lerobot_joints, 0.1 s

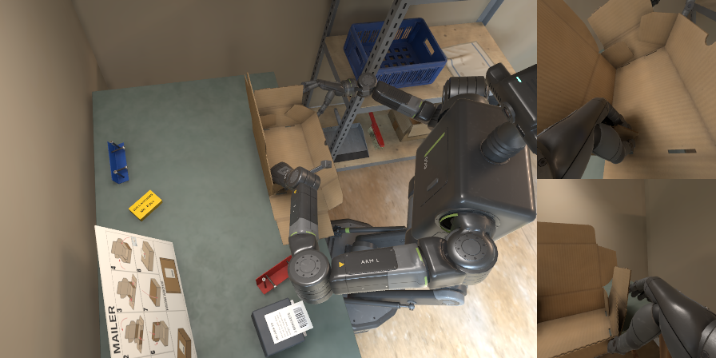R joints -21 27 23 102 109 -38 -38, 396 -349 888, 52 66 -54, 83 -23 51, 90, tips 15 -6 124, 21 100 125, 4 99 125, -13 100 121, -28 100 105. L joints 70 20 -103 97 41 -48 55, 411 -53 815, -8 -1 -100, -74 67 5, 0, tips 13 -30 123, 20 -44 123, 4 -44 123, -12 -48 121, -27 -48 109. Torso joints 343. Base. Camera 429 549 1960, 3 -47 -88, -97 -23 9
{"right_j1.pos": -21.1, "right_j2.pos": 26.6, "right_j3.pos": 23.3, "right_j4.pos": 102.2, "right_j5.pos": 109.4, "right_j6.pos": -38.1, "right_j7.pos": -37.8, "right_grip.pos": 94, "right_thumb_x.pos": 15.0, "right_thumb_y.pos": -5.7, "right_thumb_z.pos": 124.1, "right_index_x.pos": 20.6, "right_index_y.pos": 100.1, "right_index_z.pos": 125.4, "right_middle_x.pos": 3.8, "right_middle_y.pos": 99.2, "right_middle_z.pos": 125.4, "right_ring_x.pos": -12.9, "right_ring_y.pos": 99.5, "right_ring_z.pos": 121.4, "right_little_x.pos": -28.3, "right_little_y.pos": 99.7, "right_little_z.pos": 104.9, "left_j1.pos": 69.6, "left_j2.pos": 19.7, "left_j3.pos": -102.6, "left_j4.pos": 96.6, "left_j5.pos": 41.3, "left_j6.pos": -47.6, "left_j7.pos": 55.0, "left_grip.pos": 0, "left_thumb_x.pos": 13.2, "left_thumb_y.pos": -30.2, "left_thumb_z.pos": 123.4, "left_index_x.pos": 20.1, "left_index_y.pos": -43.6, "left_index_z.pos": 123.2, "left_middle_x.pos": 4.1, "left_middle_y.pos": -44.1, "left_middle_z.pos": 123.3, "left_ring_x.pos": -12.5, "left_ring_y.pos": -48.0, "left_ring_z.pos": 120.8, "left_little_x.pos": -27.4, "left_little_y.pos": -48.1, "left_little_z.pos": 109.3, "t1.pos": 342.5, "forward.pos": 0.0, "left.pos": 0.0, "turn_left.pos": 0.0}

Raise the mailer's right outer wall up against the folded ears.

{"right_j1.pos": -20.9, "right_j2.pos": 26.4, "right_j3.pos": 23.2, "right_j4.pos": 102.2, "right_j5.pos": 109.5, "right_j6.pos": -38.2, "right_j7.pos": -37.6, "right_grip.pos": 94, "right_thumb_x.pos": 15.2, "right_thumb_y.pos": -6.1, "right_thumb_z.pos": 124.1, "right_index_x.pos": 21.5, "right_index_y.pos": 100.3, "right_index_z.pos": 125.4, "right_middle_x.pos": 4.5, "right_middle_y.pos": 98.4, "right_middle_z.pos": 125.0, "right_ring_x.pos": -13.0, "right_ring_y.pos": 99.7, "right_ring_z.pos": 121.4, "right_little_x.pos": -27.9, "right_little_y.pos": 99.3, "right_little_z.pos": 105.0, "left_j1.pos": 68.3, "left_j2.pos": 19.7, "left_j3.pos": -103.1, "left_j4.pos": 95.8, "left_j5.pos": 40.1, "left_j6.pos": -46.8, "left_j7.pos": 55.3, "left_grip.pos": 0, "left_thumb_x.pos": 15.9, "left_thumb_y.pos": -42.1, "left_thumb_z.pos": 120.6, "left_index_x.pos": 19.7, "left_index_y.pos": -38.8, "left_index_z.pos": 121.4, "left_middle_x.pos": 4.4, "left_middle_y.pos": -43.4, "left_middle_z.pos": 122.7, "left_ring_x.pos": -12.4, "left_ring_y.pos": -47.9, "left_ring_z.pos": 120.8, "left_little_x.pos": -27.5, "left_little_y.pos": -48.1, "left_little_z.pos": 109.3, "t1.pos": 342.1, "forward.pos": 0.1, "left.pos": 0.0, "turn_left.pos": 0.0}
